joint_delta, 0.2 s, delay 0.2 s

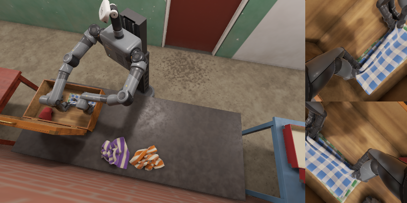R joints 68 23 -62 40 78 -88 -9, 629 -177 803, -62 -31 -72, 55 48 -68, 0, tips 16 37 124, 24 51 125, 6 54 126, -13 48 121. L joints 75 38 -87 90 90 -65 85, 526 -12 804, -62 -32 -72, -71 -17 69, 0, tips 14 -42 123, 24 -53 125, 6 -56 126, -13 -48 121. Torso joints 620. Base. Camera 578 673 1999, -33 -22 -92, -60 80 3

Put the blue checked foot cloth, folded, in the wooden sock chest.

R482531509558495513518500t507539479i498477488m500487493r500500500 L505503494511484503515500t508466481i498523489m500513493r499500500 B500500500
